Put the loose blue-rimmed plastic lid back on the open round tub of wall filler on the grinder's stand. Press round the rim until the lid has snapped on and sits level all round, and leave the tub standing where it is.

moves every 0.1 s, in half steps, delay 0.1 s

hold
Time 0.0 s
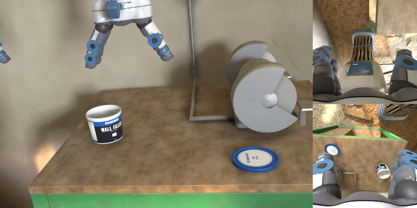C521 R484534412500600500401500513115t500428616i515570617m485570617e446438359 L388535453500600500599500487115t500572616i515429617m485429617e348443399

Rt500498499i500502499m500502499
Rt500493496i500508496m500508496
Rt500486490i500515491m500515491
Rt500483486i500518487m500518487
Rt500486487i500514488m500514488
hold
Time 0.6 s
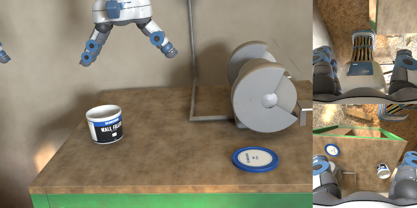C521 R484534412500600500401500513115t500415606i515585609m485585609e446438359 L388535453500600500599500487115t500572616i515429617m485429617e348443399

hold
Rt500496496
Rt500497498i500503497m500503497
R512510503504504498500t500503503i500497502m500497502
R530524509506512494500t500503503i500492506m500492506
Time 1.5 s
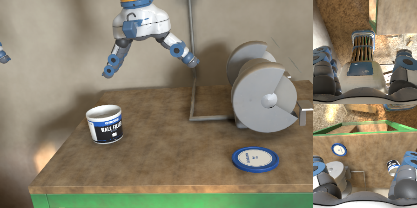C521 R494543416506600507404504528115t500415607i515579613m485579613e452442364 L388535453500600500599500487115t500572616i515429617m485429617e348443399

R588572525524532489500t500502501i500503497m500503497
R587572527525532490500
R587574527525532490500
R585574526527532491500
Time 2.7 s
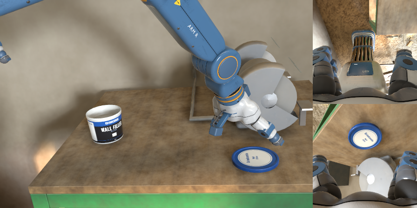C521 R543590433532587538433493574115t500419609i515578614m485578614e481491377 L388535453500600500599500487115t500572616i515429617m485429617e348443399

R500500500
hold
hold
R500500500
R504512505t500501502i500501499m500501499
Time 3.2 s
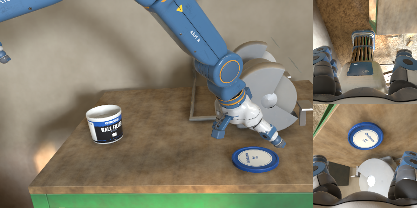C521 R543591433533587538433493574115t500419609i515578613m485578613e481491377 L388535453500600500599500487115t500572616i515429617m485429617e348443399

R510532514
R518552523
R525570532i500502498m500502498
R526570533
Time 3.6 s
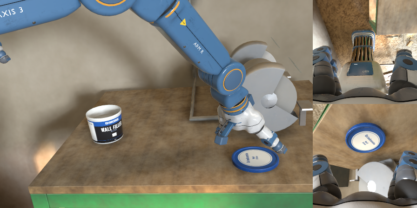C521 R546597436533587538433493574115t500420610i515577614m485577614e482500379 L388535453500600500599500487115t500572616i515429617m485429617e348443399

R522556526
R514540519
R509526513
R504514505
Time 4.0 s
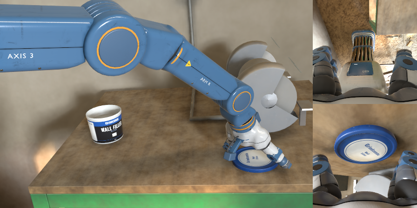C521 R551611442532587538433493574115t500420611i515576615m485576615e478525384 L388535453500600500599500487115t500572616i515429617m485429617e348443399

R502504501
hold
hold
hold
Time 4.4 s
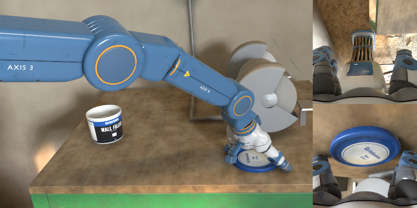C521 R551612443533587538433493574115t500420611i515576615m485576615e478526385 L388535453500600500599500487115t500572616i515429617m485429617e348443399

R500500500
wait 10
Ri500502498m500502498
Ri500502498m500502498
Rt500500499i500502498m500502498
hold
Ri500502498m500502498
Ri500502498m500502498
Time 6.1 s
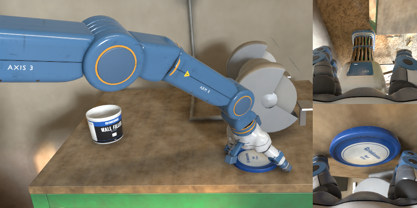C521 R551612443533587538433493574115t500421610i515576615m485576615e478526385 L388535453500600500599500487115t500572616i515429617m485429617e348443399

Rt500500501i500503497m500503497
hold
hold
Rt500505503i500490502m500490502
Rt500510505
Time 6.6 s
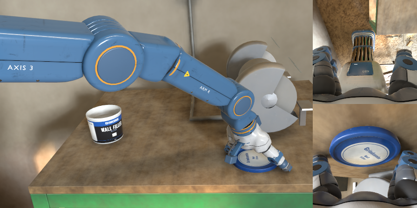C521 R551613443533587538433493574115t500420611i515576615m485576615e478526385 L388535453500600500599500487115t500572616i515429617m485429617e348443399

Rt500512505
Rt500511503i500495500m500496500
Rt500508502i500494501m500496500
Rt500507501i500494500m500495500
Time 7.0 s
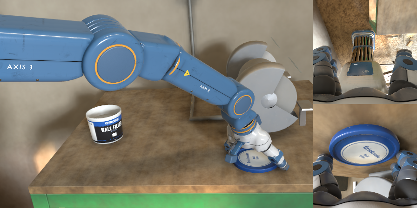C521 R552612442533586538433493574115t500429615i515567617m485565618e478526385 L388535453500600500599500487115t500572616i515429617m485429617e348443399

Rt500504502i500498501m500499500
Rt500505502i501497501m500500501
Rt500507503i501495502m500499501
hold
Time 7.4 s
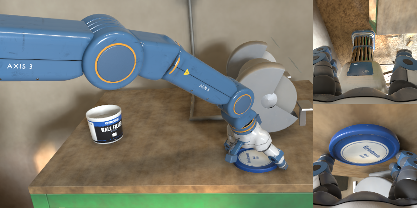C521 R552612443533586538433494574110t500432615i515566617m485563618e478526385 L388535453500600500599500487115t500572616i515429617m485429617e348443399

R497500501i500494502
R494492501m500498500
R489478502i500493502
R478458505
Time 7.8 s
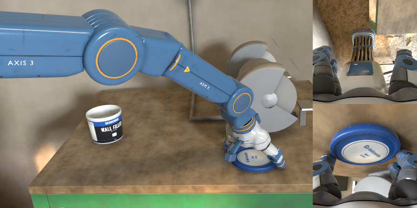C521 R550610443533587538433493574107t500434616i515567617m485560619e479521385 L388535453500600500599500487115t500572616i515429617m485429617e348443399

R457446508
R435440513
R421438516497496501500
R415442517496492502500
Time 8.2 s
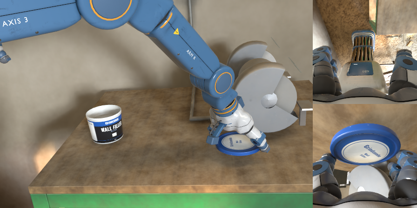C521 R537597446533587538432494573107t500434616i516567617m485560619e477497387 L388535453500600500599500487115t500572616i515429617m485429617e348443399

R413448518496488502500
R410452519496486502500
R407458519495486504500
R406462518493486503500t500504501i498492502
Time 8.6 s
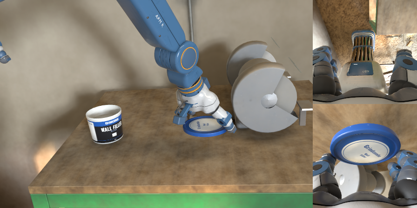C521 R520587450528588539426494567107t500434616i516567617m485560619e472483390 L388535453500600500599500487115t500572616i515429617m485429617e348443399

R404468520494486501500
R403476519496486502500
R401486518496486502500
R402492520496486502500
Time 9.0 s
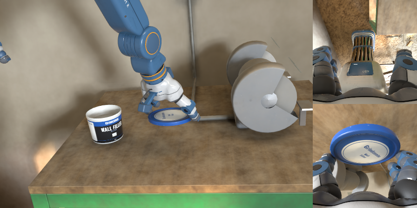C521 R498581454523590538419496559107t500433616i515566617m485560619e461471395 L388535453500600500599500487115t500572616i515429617m485429617e348443399

R402496530496486502500
R407498543499486502500
R415500555497486501500
R427500567496488502500
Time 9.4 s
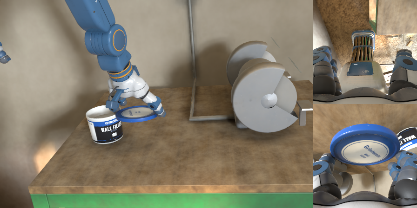C521 R475580464517591538413496549107t500433616i515566617m485560619e447466405 L388535453500600500599500487115t500572616i515429617m485429617e348443399

R437500581498486503500
R447500587499486502500e462532542
R453500589499486502500
R450502589499486502500
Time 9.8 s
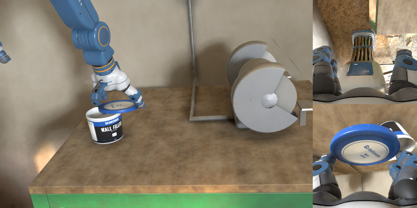C521 R463580483511592538408495539107t500433616i515566617m485560619e438473414 L388535453500600500599500487115t500572616i515429617m485429617e348443399

R453504581499486502500
R455506566499488502500
R462508549500492500500
R468510532500494500500i500492502
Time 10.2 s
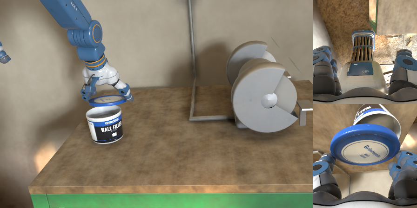C521 R454582498507592538405495532107t500433616i515566617m485560619e434481419 L388535453500600500599500487115t500572616i515429617m485429617e348443399

R478508517
R491502506502498501500
hold
hold
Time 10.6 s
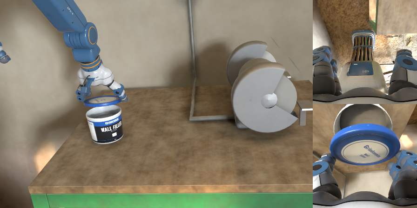C521 R450583501506592538405494529107t500433616i515566617m485560619e431485422 L388535453500600500599500487115t500572616i515429617m485429617e348443399

hold
hold
R499512497496500500500
R500524496493500500500
R500524493494500501500
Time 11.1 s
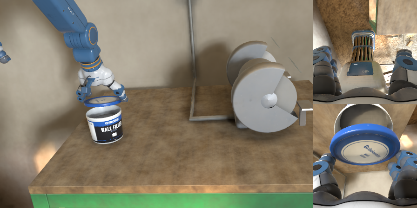C521 R450585501506593536405495529107t500433616i515566617m485560619e431487423 L388535453500600500599500487115t500572616i515429617m485429617e348443399

R498518492
R498512492 L499498497
R500506493
R498502492
